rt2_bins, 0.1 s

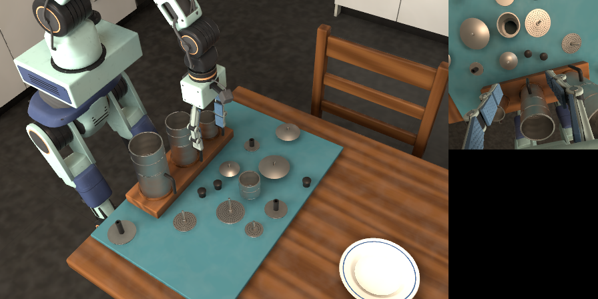R 445 18 194, -1 -1 -100, 0 -100 1, 82. Base. Camera 1032 -655 1090, -43 53 -74, 82 57 -7

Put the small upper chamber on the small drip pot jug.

0 145 129 119 128 128 128 103 128 128 128
